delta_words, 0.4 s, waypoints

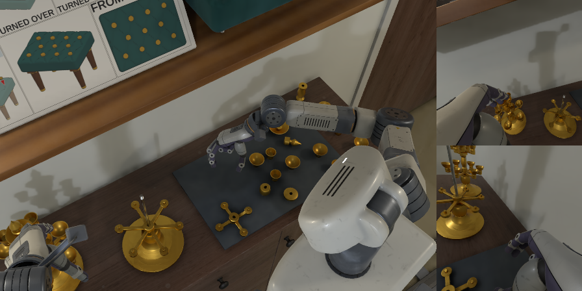R 35 1216 762, -10 91 -40, -97 0 24, 59, tips 15 10 124, 23 84 125, 6 84 125, -10 40 66, -21 39 60. L -269 830 334, 25 94 24, 68 0 -73, 96, tips 15 12 123, 21 -106 124, 4 -106 125, -13 -107 122, -28 -104 102. Base. Camera 1351, 1 83 56, 100 -1 0

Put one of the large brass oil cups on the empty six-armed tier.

R right 98 down 52 away 83 ccw 6 open 1t500500500i500500500m500500500r499500499l500500500 L right 0 tipaway 0
